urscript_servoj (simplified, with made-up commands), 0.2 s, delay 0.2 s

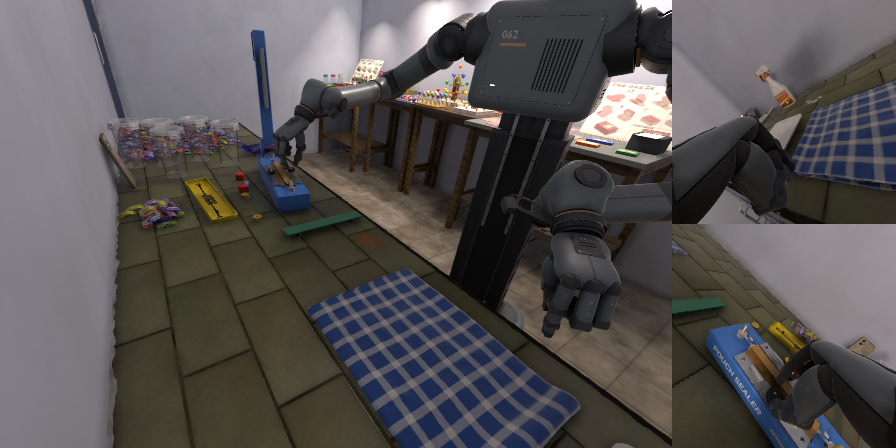R joints -21 57 7 114 44 -50 19, 476 -485 85, 5 0 -100, 99 -9 5, 10, tips 17 28 123, 25 65 124, 6 44 74, -13 40 66. L joints 15 43 -43 104 -15 -71 84, 599 253 72, 30 15 -94, -85 -40 -34, 0, tips 24 -44 81, 24 -47 124, 6 -44 75, -13 -41 67. Torso joints 660. Base. Camera 1031 228 395, -64 -59 -50, -69 72 4
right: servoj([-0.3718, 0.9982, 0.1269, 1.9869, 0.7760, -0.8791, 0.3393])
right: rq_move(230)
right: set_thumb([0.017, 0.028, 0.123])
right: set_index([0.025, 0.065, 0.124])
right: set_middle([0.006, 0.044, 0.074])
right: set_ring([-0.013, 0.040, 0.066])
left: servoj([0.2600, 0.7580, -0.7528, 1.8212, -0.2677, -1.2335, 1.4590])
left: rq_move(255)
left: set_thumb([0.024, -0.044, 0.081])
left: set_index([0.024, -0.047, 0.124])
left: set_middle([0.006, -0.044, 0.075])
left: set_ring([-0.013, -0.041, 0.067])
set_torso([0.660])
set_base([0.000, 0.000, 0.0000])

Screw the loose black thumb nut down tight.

right: servoj([-0.3342, 0.6970, 0.0750, 2.0382, 0.1429, -1.0577, 0.8766])
right: rq_move(218)
right: set_thumb([0.016, 0.025, 0.123])
right: set_index([0.025, 0.067, 0.125])
right: set_middle([0.006, 0.044, 0.075])
right: set_ring([-0.013, 0.041, 0.067])
left: set_index([0.023, -0.047, 0.124])
set_base([0.000, 0.000, 0.0001])
